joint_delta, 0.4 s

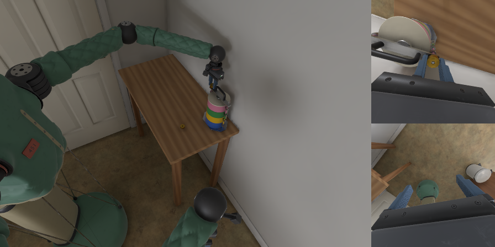R joints 81 55 -75 107 -93 99 -129, 761 -308 326, 0 0 -100, 0 -100 0, 110. L joints 89 53 -92 77 90 -86 -125, 909 482 251, 0 0 -100, -51 86 0, 29. Torso joints 815. Base. Camera 672 -508 1129, 5 63 -78, 100 -6 2

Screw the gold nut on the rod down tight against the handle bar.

R493501497501494493499500 L487499508499492505083510 T510 B500500500
